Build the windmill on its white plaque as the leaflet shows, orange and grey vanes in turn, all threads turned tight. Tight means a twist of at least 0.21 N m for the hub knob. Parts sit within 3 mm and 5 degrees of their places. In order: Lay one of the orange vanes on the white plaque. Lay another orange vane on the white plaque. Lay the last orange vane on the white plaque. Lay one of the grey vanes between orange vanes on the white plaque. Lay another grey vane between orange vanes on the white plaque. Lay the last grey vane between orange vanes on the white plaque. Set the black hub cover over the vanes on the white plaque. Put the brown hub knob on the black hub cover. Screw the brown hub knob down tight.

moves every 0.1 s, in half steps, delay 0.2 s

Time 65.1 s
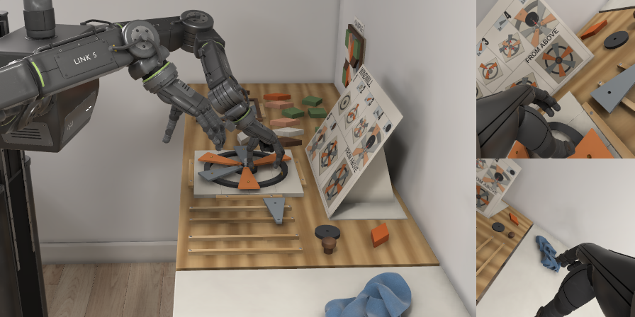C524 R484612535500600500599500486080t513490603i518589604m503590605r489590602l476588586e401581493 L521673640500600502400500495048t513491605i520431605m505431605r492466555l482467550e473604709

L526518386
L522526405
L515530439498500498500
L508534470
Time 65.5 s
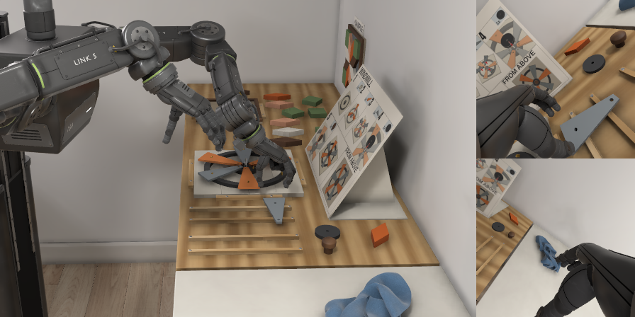C524 R484612535500600500599500486080t513490603i518589604m503590605r489590602l476588586e401582493 L526675618499600501400499494048t513491605i520431605m505431605r492466555l482467550e482607688

L502524491
hold
hold
hold
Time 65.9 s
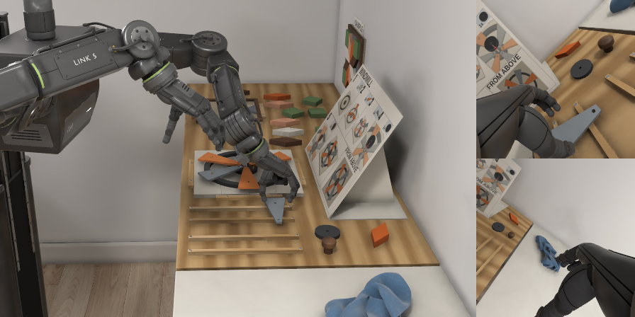C524 R484612535500600500599500486080t513490603i518589604m503590605r489590602l476588586e401582493 L528681612500600501400500494048t513491605i520431605m505431605r492466555l482467550e483611679

hold
hold
L499498504
L499498506
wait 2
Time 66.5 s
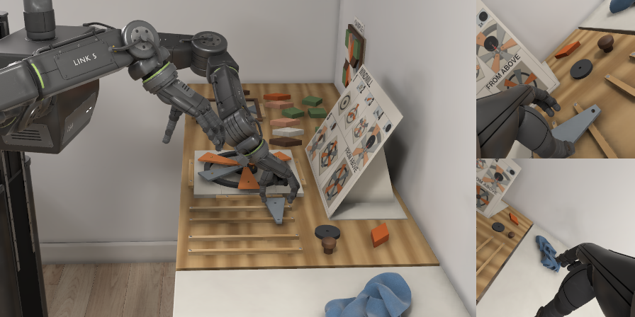C524 R484612535500600500599500486080t513490603i518589604m503590605r489590602l476588586e400582493 L528681612500600501400500494048t513491605i520431605m505431605r492466555l482467550e483611679

hold
L498508502
L498520502
L498528502
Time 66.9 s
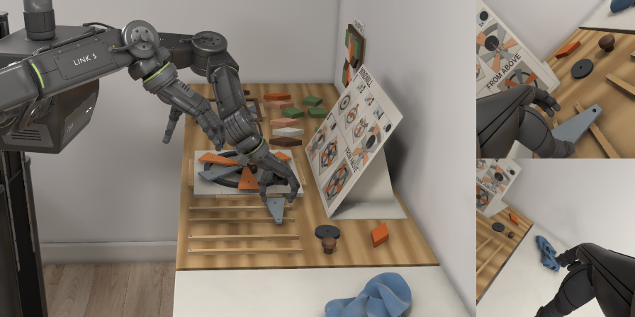C524 R484612535500600500599500486080t513490603i518589604m503590605r489590602l476588586e400582493 L528681612500600500400500494048t513491605i520431605m505431605r492466555l482467550e483612680

L498530502498500500500t500498499i500503500m500502500
L498526502t500496499i500505500m500504500
L498520502t500496500e500508492
Lt500495500i500505500m500504500
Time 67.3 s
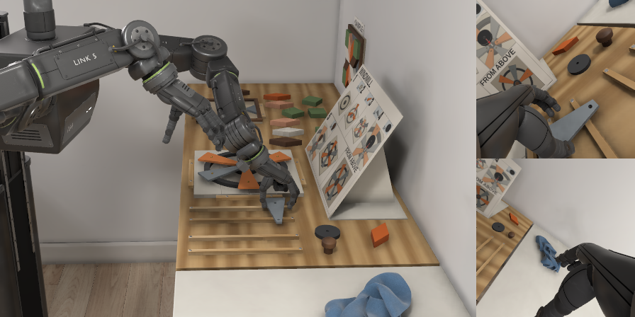C524 R484612535500600500599500486080t513490603i518589604m503590605r489590602l476588586e400582493 L528686612500600500400500494044t513489604i520433605m505433605r492466555l482467550e483615679

Li500505500m500504500
Lt500496500i500505500m500504500
Lt500496500i500505500m500504500
Lt500501500i500504500m500499500
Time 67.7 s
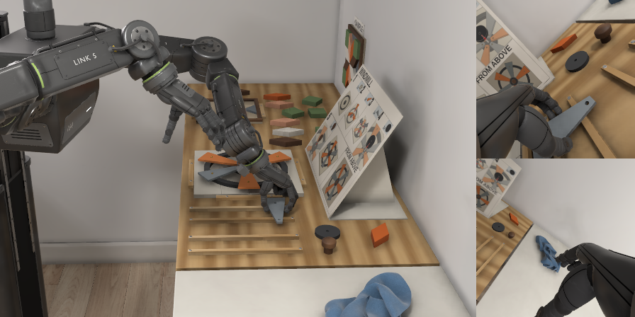C524 R484612535500600500599500486080t513490603i518589604m503590605r489590602l476588586e400581493 L528688612500600500400500494034t513485604i520439605m505437605r492466555l482467550e483615678

Lt500499500i499500500m500499500
Lt500494499i499501499m500502499r500500499
Lt501487498i499503499m500505499r500500497l500500498
Lt501486498i499506499m500507499l501500498
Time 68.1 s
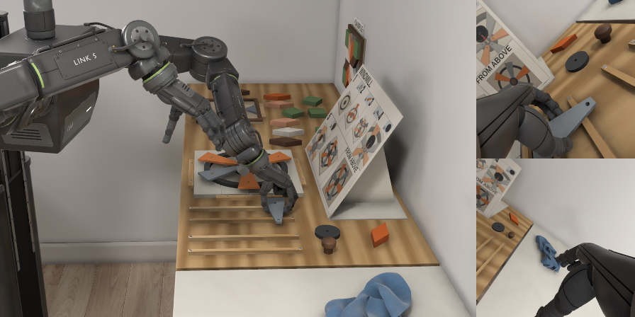C524 R484612535500600500599500486080t513490603i518589604m503590605r489590602l476588586e400581493 L528688612500600500400500494034t513485604i520440605m505437605r492466555l482467550e483615678

L498496502i500507499
L498480502i500508499m500507499r500500498l501500498
L497460505500504500500t500487497m500507498r500500498
L497436515500516500500r500500498l500500498
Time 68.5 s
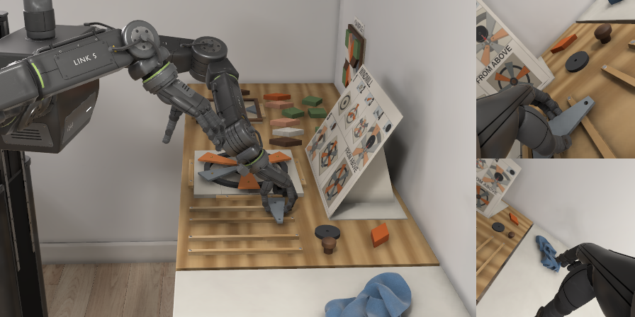C524 R484612535500600500599500486080t513490603i518589604m503590605r489590602l476588586e400581493 L528687612500600500400500494031t513483604i520441605m505438605r492466553l483467548e483615678

L498424529500534500500r500500498l500500498
L497438544500552500500e485454579
L496460554500564500500t502487497r500500498l500500498e478464587
Re502496502 L495478561500570500500e473474588
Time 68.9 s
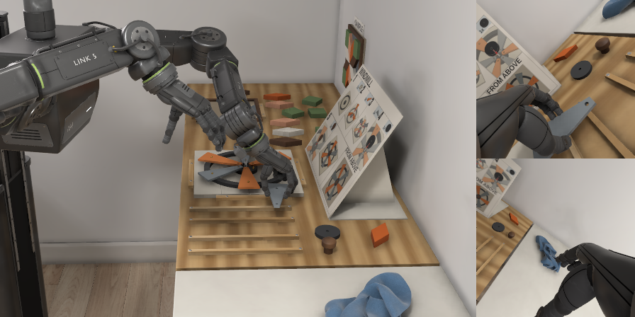C524 R484612535500600500599500486080t513490603i518589604m503590605r489590602l476588586e400581493 L528677615500600500400500507031t512483604i520442605m506439605r492466550l482467545e482610684

L496488562500572500500e467478583
L495492561498574500500r500499499l500499499
L497494560498574500500
L497494562500574500500
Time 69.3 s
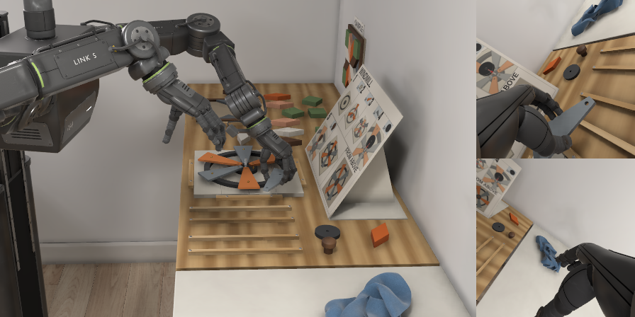C524 R484612535500600500599500486080t513490603i518589604m503590605r489590602l476588586e400581493 L527673626500600501414499552031t513483604i520442605m506439605r492466548l482467544e476603702

L499496562500572500500
L499496562500572500500r499499499l500499499
L499498560498572500500
L497502560498574500500
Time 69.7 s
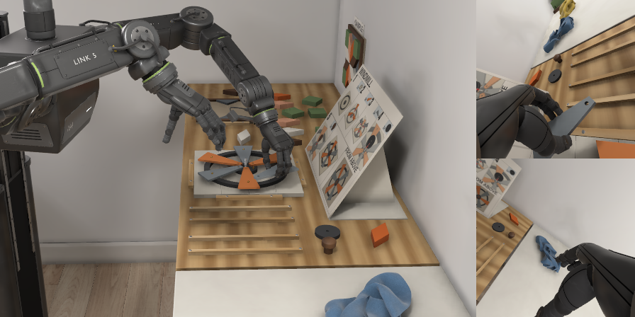C524 R484612535500600500599500486080t513490603i518589604m503590605r489590602l476588586e400581493 L527672637500600501445499583031t513483604i520442605m506439605r492465548l482466543e472603711

L495504559496574501500
L495504559498574500500
L495504559498574500500e509526486
L497506558500574500500
